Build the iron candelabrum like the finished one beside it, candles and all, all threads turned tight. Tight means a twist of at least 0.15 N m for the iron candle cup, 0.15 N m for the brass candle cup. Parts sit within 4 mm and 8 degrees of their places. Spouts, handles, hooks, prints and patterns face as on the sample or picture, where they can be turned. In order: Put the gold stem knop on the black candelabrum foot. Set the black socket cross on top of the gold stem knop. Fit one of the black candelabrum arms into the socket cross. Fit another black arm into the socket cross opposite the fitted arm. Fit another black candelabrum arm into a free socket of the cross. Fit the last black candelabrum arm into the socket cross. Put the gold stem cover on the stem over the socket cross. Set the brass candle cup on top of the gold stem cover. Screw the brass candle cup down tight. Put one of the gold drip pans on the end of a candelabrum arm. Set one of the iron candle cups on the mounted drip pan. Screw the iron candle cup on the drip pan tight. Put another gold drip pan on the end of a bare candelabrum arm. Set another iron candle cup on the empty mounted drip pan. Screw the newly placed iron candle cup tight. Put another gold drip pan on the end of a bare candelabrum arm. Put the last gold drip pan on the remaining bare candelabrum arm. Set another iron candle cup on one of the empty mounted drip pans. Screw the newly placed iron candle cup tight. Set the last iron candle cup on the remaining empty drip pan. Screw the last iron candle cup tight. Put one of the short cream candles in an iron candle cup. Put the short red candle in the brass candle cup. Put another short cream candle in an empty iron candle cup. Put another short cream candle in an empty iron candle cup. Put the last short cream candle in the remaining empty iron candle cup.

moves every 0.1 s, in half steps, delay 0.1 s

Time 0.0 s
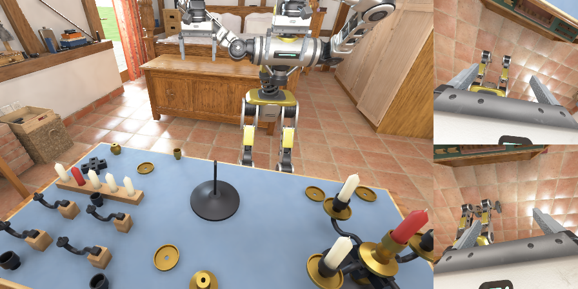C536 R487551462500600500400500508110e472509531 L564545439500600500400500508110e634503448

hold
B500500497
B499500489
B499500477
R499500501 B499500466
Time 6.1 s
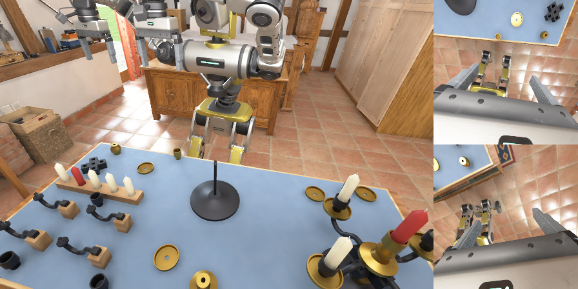C536 R396551449500600500406500535110e402508523 L465545407500600500406500535110e533503397

L500500500 B509501557
B508500551
R499500501 L499500501 B507500545
B506500538
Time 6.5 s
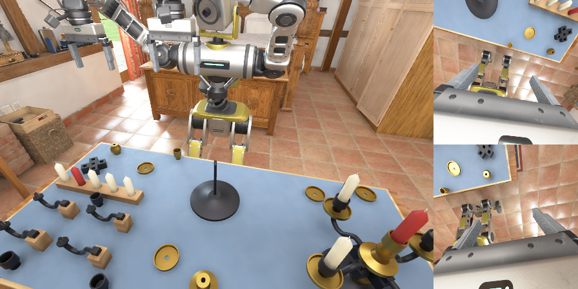C536 R403551426500600500402500518110e395508499 L477545396500600500402500518110e547503398

B505500531
B504500523
R499500501 L499500501 B502500515
B501500507
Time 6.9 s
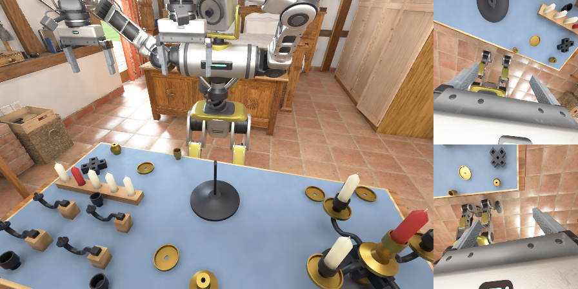C536 R407551415500600500400500509110e393509485 L484545392500600500400500509110e554503400

hold
R499500501
hold
hold
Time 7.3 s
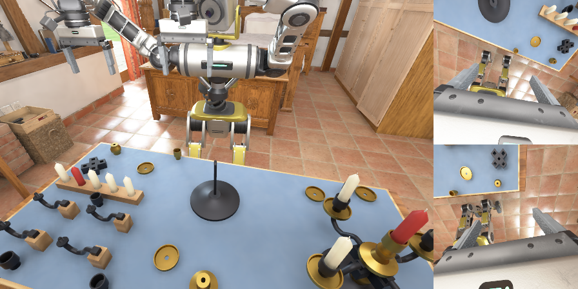C536 R407551415500600500400500509110e392509484 L484545392500600500400500509110e555503401

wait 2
R499502501499502499500
R494504503498506496500
R490508505500508492500
R489512506500512489500
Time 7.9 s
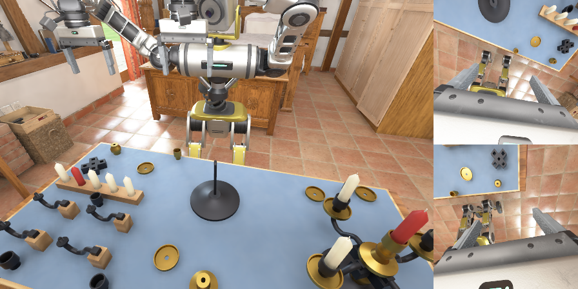C536 R407552415502600499401502511110e392510485 L484545392500600500400500509110e555503401

R487516507500518486500e485530510
R487522507499520483500e479540511
R487528507501522479500e478546512
R489532506502522477500e476552508
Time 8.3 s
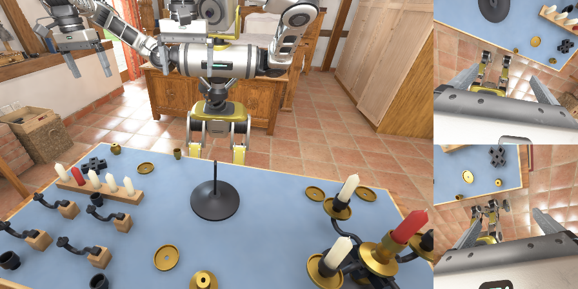C536 R404555416513599498403513522110e388517487 L484545392500600500400500509110e555503401

R493536502505522474500e475558501
R499540499506522473500e474562495
R505544494509520473500e476564488
R512544487512516473500e475564477
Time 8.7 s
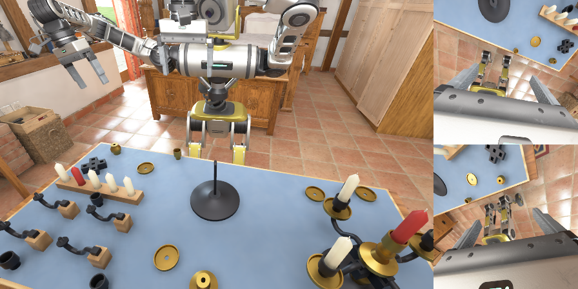C536 R402563417532595498413530539110e383529488 L484545392500600500400500509110e555503401

R521544481515512476500e476562467
R529542478516510477500e480556460
R535540475519508480500e483550454
R539536473521504484500e484544447
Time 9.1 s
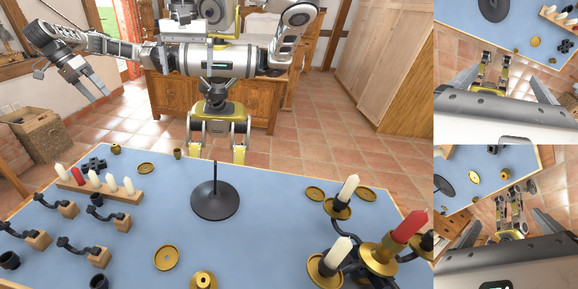C536 R407573413550587504425541552110e378543481 L484545392500600500400500509110e555503401

R540530472522500488500e491536439
R542524473522500494500e494528437
R540522475523498499500e497516436 Le501498501
R538518478523496505500e499506434
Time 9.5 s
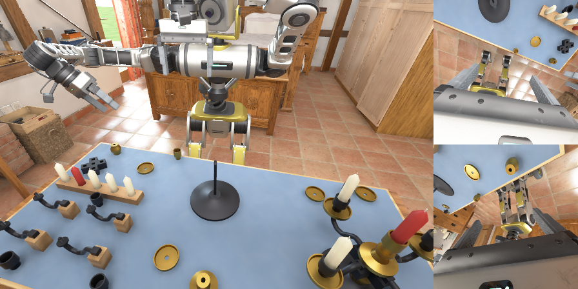C536 R415579408557580516429538559110e376551468 L484545392500600500400500509110e555503401

R537512475524496509500e504494432 Le499498501
R532510478520498511500e508488442
R522506485517498514500e507484452 Le500500500
R518504490516498515500e510482454
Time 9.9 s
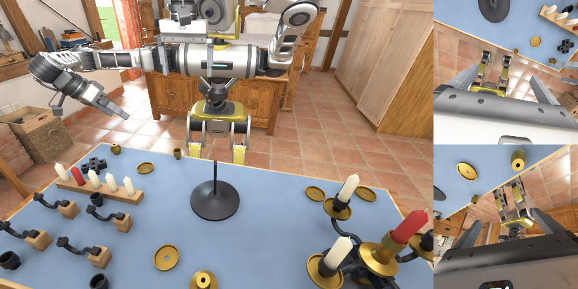C536 R424583402552579532426523564110e377551454 L484545392500600500400500509110e555503401

R514500488513500515500e509480464
R511500491510502515500e509480470
R507500493507500513500e508480477
R504500496506500508500e507488481
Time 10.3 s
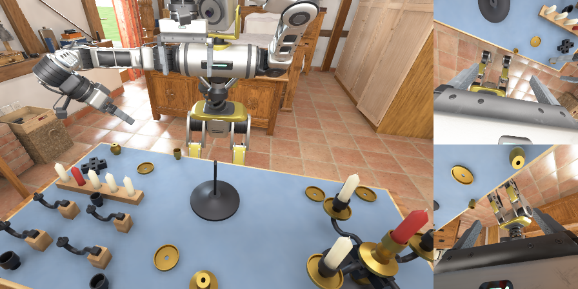C536 R427583400542581541424507565110e379546445 L484545392500600500400500509110e555503401

R503500497504502507500
R501500499
hold
R500500500500500500500
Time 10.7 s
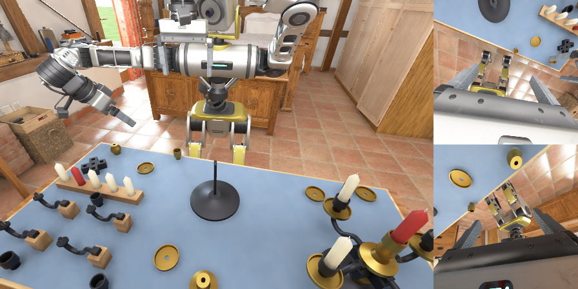C536 R428583399538582543425500566110e380544442 L484545392500600500400500509110e555503401

hold
hold
R490512499500500500460 L517508497500496500500
R480526498500500500460 L539516493500492500500
R469542495500498500471 L563524485500488500500
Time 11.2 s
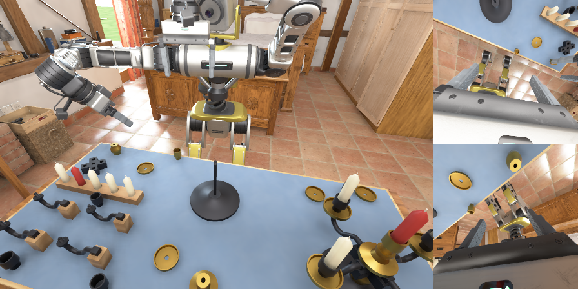C536 R427584399538582543425500566089e380545443 L485546392500600500400500507110e556503401

R460554496 L580532482500484500500
R453562494e497512506 L590536483500480500500
R450564494e499510501 L594536482500480500500
R457556496e500506500 L596538480500480500500
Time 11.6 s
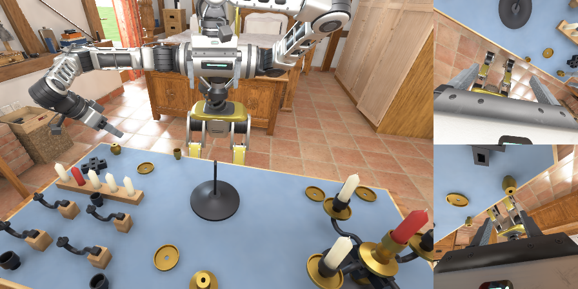C536 R417597398538582544424500565060e380548444 L505553388500600500400500493110e573506399

R467546497e500508497 L597538482501480499500
R479528496 L597538482501480499500
R487516499 L596538480501480499500
R494508500 L596538480500482500500e579534530
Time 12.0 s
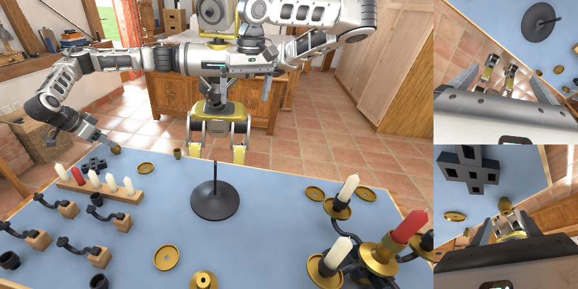C536 R411606397538582544424500565060e380549443 L527562385500600500402500478110e594513402

L596536480499482499500e578536537
L594536482499480499500e570540539
L594538482501480499500e566544540
L596538480501480499500e561546543
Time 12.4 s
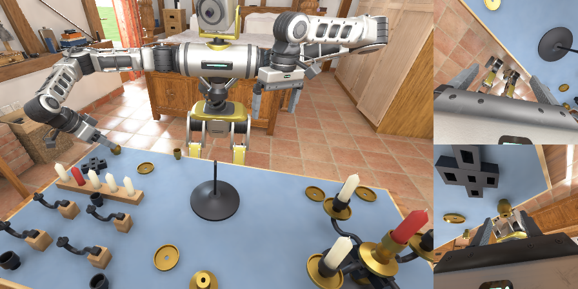C536 R410607397537582544424500565060e380550443 L548570381500600500407500464110e611521411

L596538480500480500500e555546546
L596538480499480499500
L594536482499480499500
R500500500501500501500 L582534483501482499500
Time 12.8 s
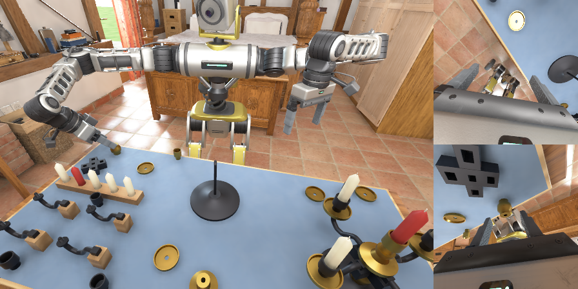C536 R410607397537582543424500565060e380550443 L570579377500600500414500450110e624532421

L568526487501486499500
L548518490499492499500
L528510493499494499500
L511504497
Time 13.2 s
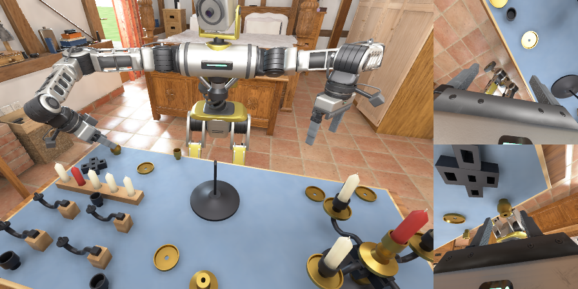C536 R410607397537582544424499565060e380550443 L582584375500600500418500442110e629539429

hold
hold
R504514504
R509528508
